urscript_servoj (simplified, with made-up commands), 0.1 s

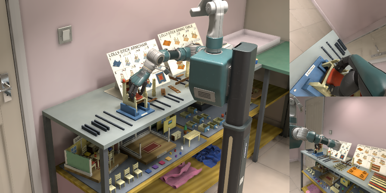R joints 68 39 -73 123 64 -64 -5, 444 35 102, 25 -5 -97, 15 99 -1, 45, tips 15 16 125, 23 76 125, 6 75 126, -10 41 65, -21 39 58. Torso joints 658. Base. Camera -649 1665 1037, 49 -76 -43, -84 -54 1
servoj([1.1825, 0.6887, -1.2773, 2.1504, 1.1222, -1.1153, -0.0815])
rq_move(136)
set_thumb([0.015, 0.016, 0.125])
set_index([0.023, 0.076, 0.125])
set_middle([0.006, 0.075, 0.126])
set_ring([-0.010, 0.041, 0.065])
set_little([-0.021, 0.039, 0.058])
set_torso([0.658])
set_base([0.000, 0.000, 0.0000])

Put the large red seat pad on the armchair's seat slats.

rq_move(126)
set_thumb([0.015, 0.014, 0.125])
set_index([0.023, 0.080, 0.125])
set_middle([0.006, 0.079, 0.126])
set_ring([-0.010, 0.041, 0.066])
set_little([-0.021, 0.039, 0.059])
